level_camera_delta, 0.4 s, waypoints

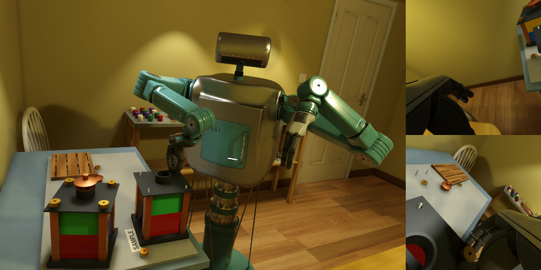R -49 405 907, 0 100 0, -49 0 87, 25, tips 15 27 124, 24 67 126, 7 67 125. L 288 284 801, 0 100 0, 42 0 91, 96, tips 15 12 123, 21 -106 124, 4 -106 125. Base. Camera 1384, 3 29 96, 99 -11 0

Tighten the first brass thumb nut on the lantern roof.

R500500500500513500492t500504501i500495500m500495500 L500500500 B500500500
